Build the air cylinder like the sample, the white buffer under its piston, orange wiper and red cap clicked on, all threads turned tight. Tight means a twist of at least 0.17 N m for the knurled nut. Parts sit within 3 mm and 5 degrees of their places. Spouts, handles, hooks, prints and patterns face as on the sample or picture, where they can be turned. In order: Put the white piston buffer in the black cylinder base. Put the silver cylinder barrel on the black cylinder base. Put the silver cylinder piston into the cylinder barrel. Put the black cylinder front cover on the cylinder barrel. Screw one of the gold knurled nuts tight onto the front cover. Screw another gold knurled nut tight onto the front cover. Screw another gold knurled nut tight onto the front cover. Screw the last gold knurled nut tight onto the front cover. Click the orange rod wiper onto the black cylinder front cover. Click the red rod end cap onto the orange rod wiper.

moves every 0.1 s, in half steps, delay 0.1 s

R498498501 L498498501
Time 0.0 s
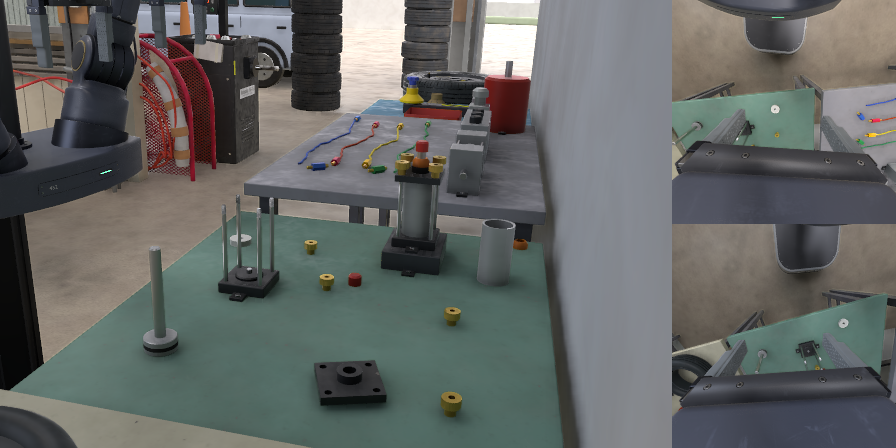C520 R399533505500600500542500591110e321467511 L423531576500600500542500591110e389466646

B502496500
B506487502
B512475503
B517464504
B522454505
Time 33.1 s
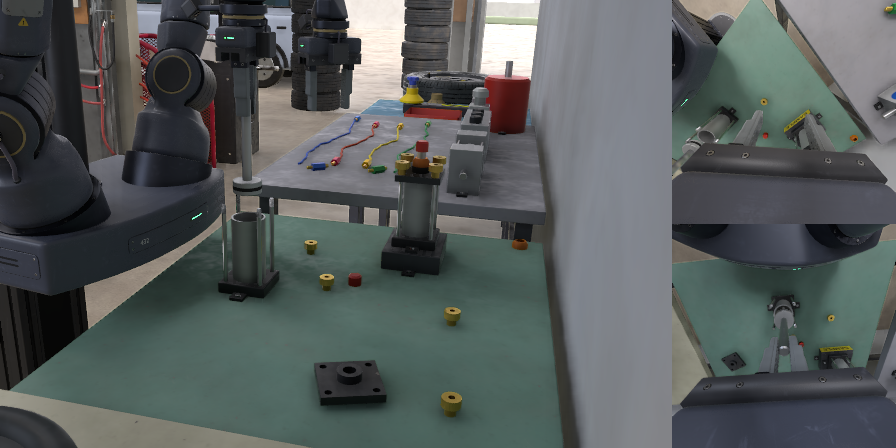C520 R463551503500600500524500597014e411467450 L494558565500600500588500547060e427466590

R501540497
R499542498
R497534499
R497526499500500500500
R497524499
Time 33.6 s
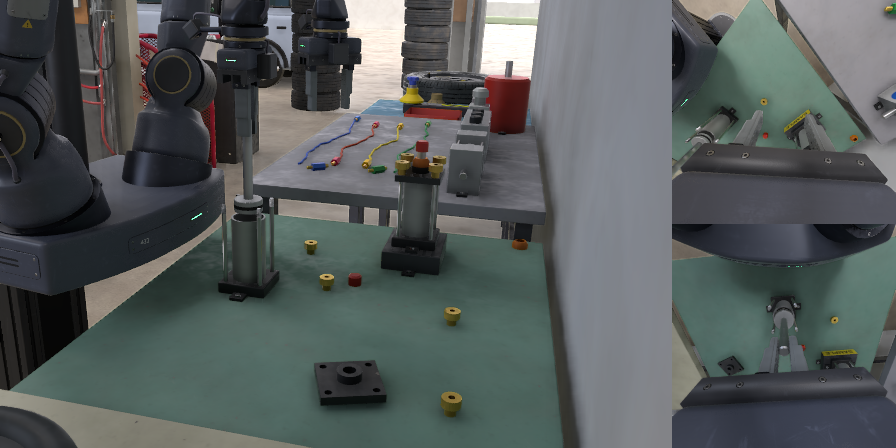C520 R463560503500600500524500597014e415469450 L494558565500600500588500547060e427466590

R497538499
R497554499
R497574499
R497582499e549518509
R496576497
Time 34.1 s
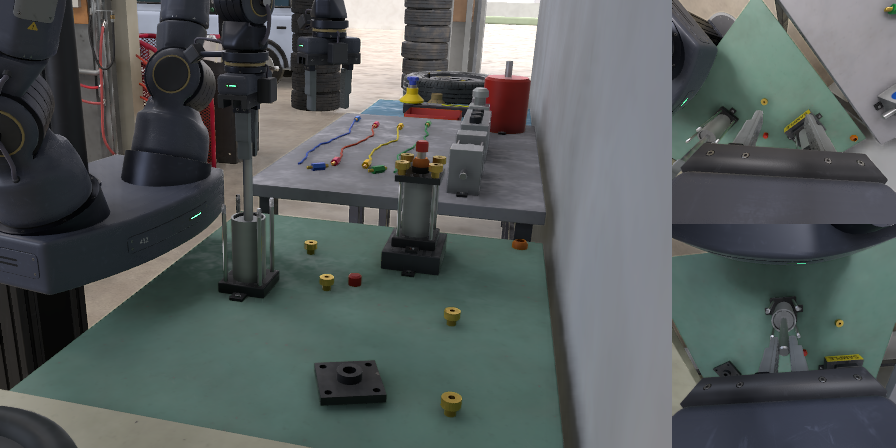C520 R463569503500600500524500597014e420470452 L494558565500600500588500547060e428466590

R496566497
R496554497
R497546499
R497540499
R496536497
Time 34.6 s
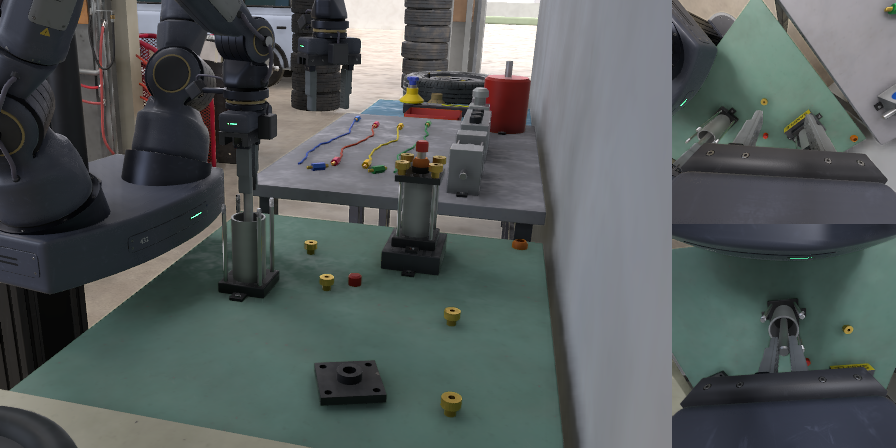C520 R463582503500600500524500597014e427473454 L494558565500600500588500547060e428466590

R496530497
hold
hold
R497514499
R497502499501500502510
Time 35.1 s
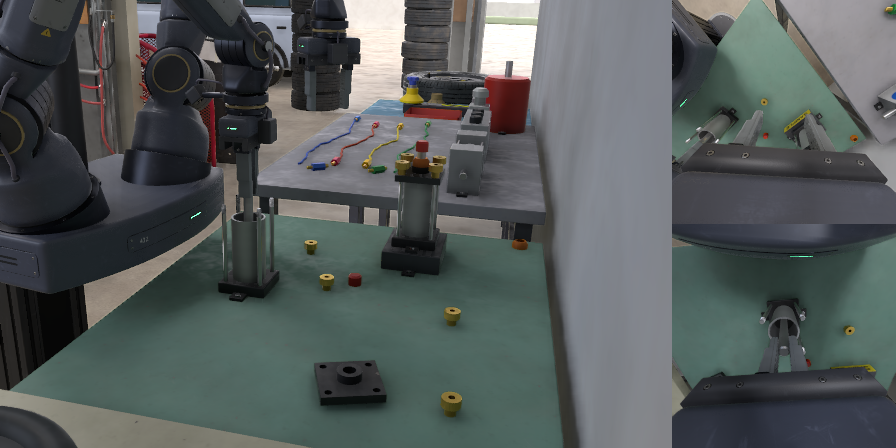C520 R463583503501600500524500597014e428473455 L494558565500600500588500547060e428466590

R497500499
hold
hold
R497498499
hold
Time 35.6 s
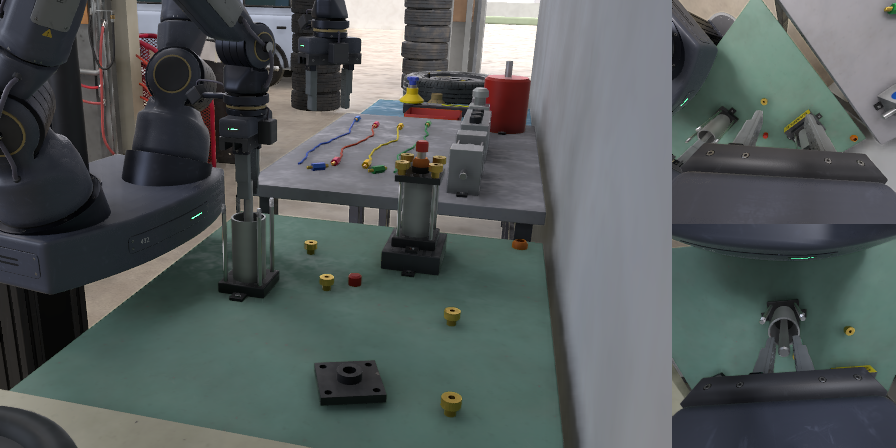C520 R463583503500600500524500597024e428473454 L494558565500600500588500547060e428466590

R497494499
R497476499
R499454498
R503444489
R510448474500498500500
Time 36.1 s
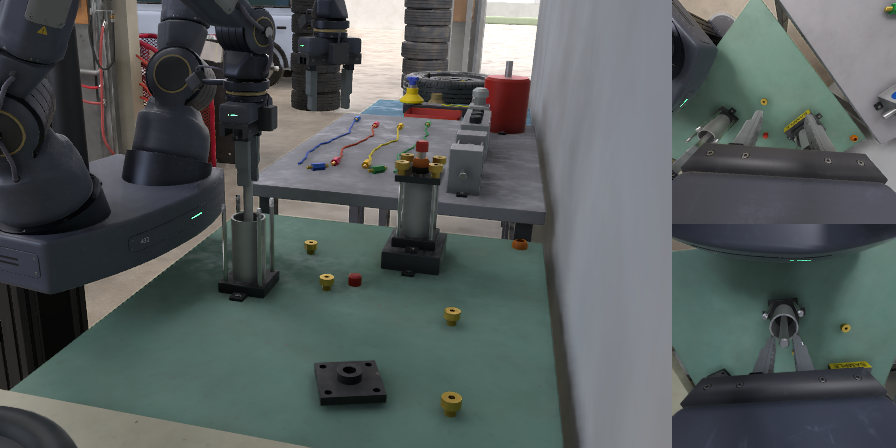C520 R463576502500600500524500597024e425472453 L494558565500600500588500547060e428466590

R527476446500494500500
R542508419500490500540
R547536405500486500540
R550550401499484498540
R551554403499482498540
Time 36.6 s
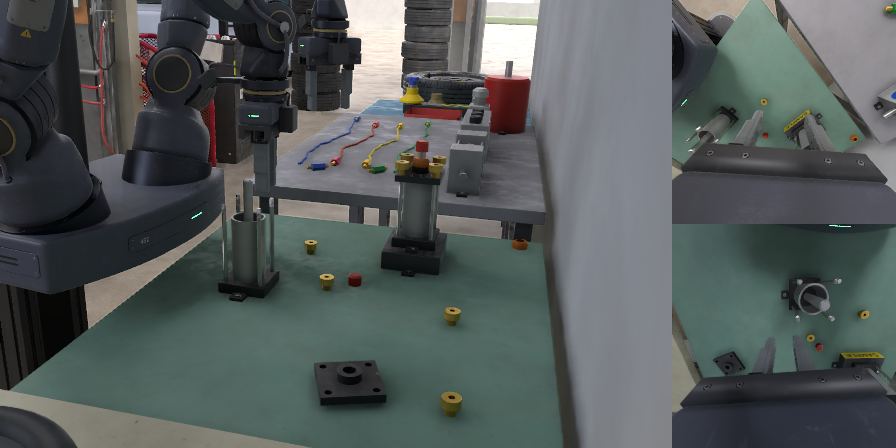C520 R473576484500600501516499599033e422473444 L494558565500600500588500547060e428466590

R551556403500482500540e536540454
R548556406500484500540e535544453
R547558405499484498528
R548556406499484498500
R551558403499484498500
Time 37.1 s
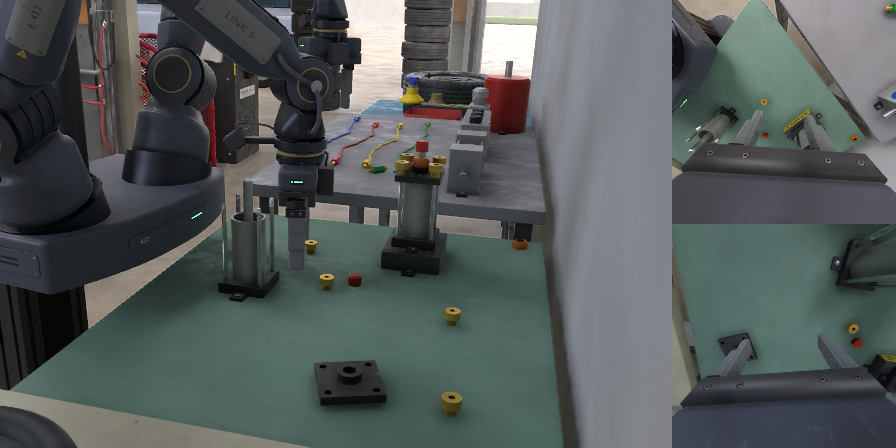C520 R489594455500600501498499600097e432486430 L494558565500600500588500547060e427466590

R551558403499484498500
R548558406499486498500
R543554416499490498500
R536548429
R525538451
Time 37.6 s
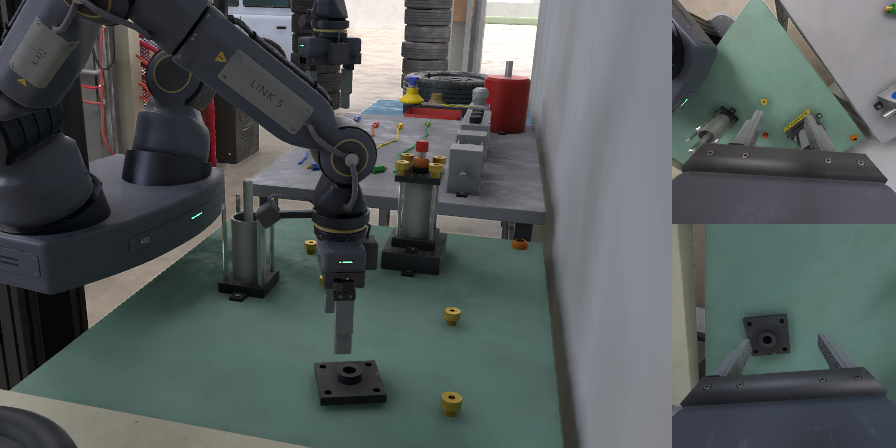C520 R501608432500600501488499599097e439500422 L494558565500600500588500547060e427466590

R513524474
R506512490
R501502497500498500500
hold
R498498501
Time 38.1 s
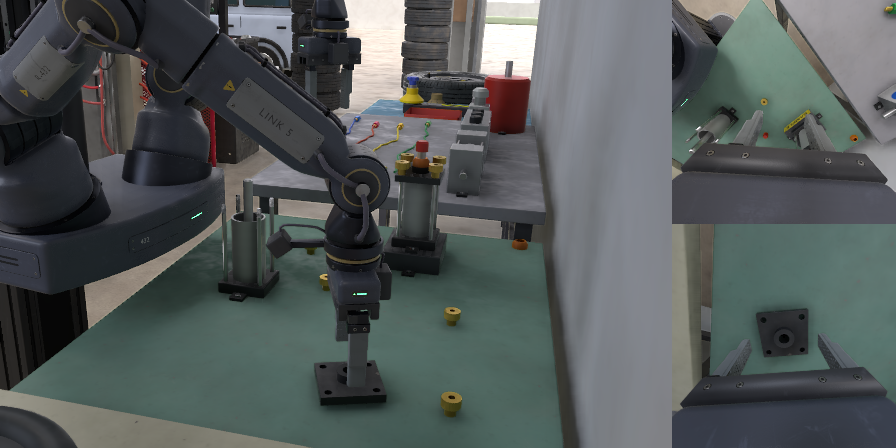C520 R504613427500600501487499599097e442506419 L494558565500600500588500547060e427466590

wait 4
R499498503
hold
hold
hold
R500514500
R500532500
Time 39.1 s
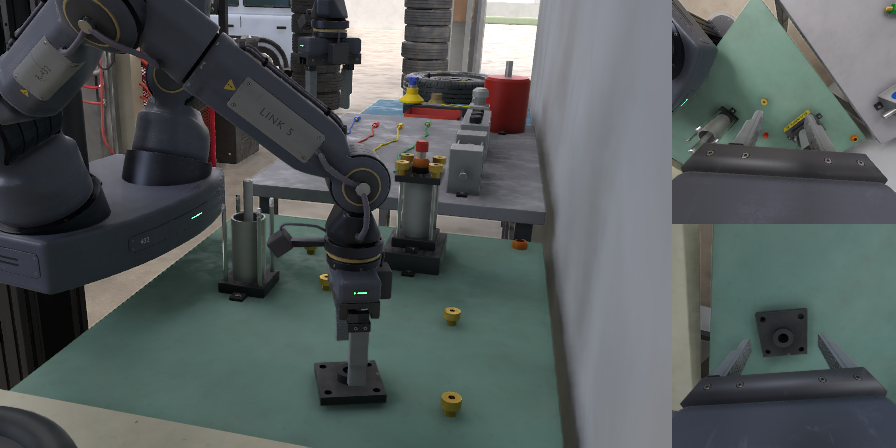C520 R504613427500600501487499599097e443507419 L494558565500600500588500547060e427466590

R497538499
R497534499
R497524499
R498516501e504514495
Re501508497
